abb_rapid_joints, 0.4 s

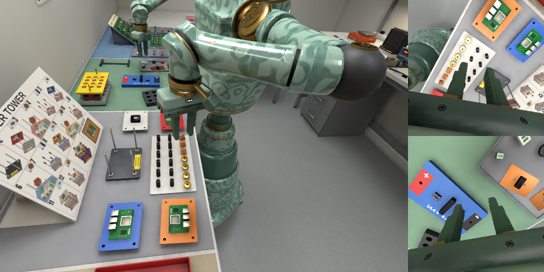R joints 63 93 -86 118 -124 80 46, 298 -458 992, 0 0 -100, -66 -75 0, 40. L joints 40 95 -37 133 127 -106 -6, 292 391 1125, 0 -1 -100, 98 19 0, 28. Torso joints 440. Base. Camera 407 806 1488, -29 -70 -65, -95 31 9
T_ROB_R: MoveAbsJ [63.5,92.9,-85.6,118.0,-123.5,79.6,45.7], vmax, fine, tool0;
T_ROB_R: g_MoveTo 40.4;
T_ROB_L: MoveAbsJ [40.0,95.1,-36.6,132.8,127.1,-105.8,-5.7], vmax, fine, tool0;
T_ROB_L: g_MoveTo 27.7;
Set_torso [440.5];
Set_base [0.0,0.0,0.0];

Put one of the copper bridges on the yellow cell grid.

T_ROB_R: MoveAbsJ [62.0,104.2,-97.6,120.0,-120.7,63.5,77.3], vmax, fine, tool0;
T_ROB_L: MoveAbsJ [39.8,94.9,-36.8,132.7,126.7,-105.6,-5.8], vmax, fine, tool0;
Set_torso [442.2];
Set_base [0.1,-0.1,0.0];
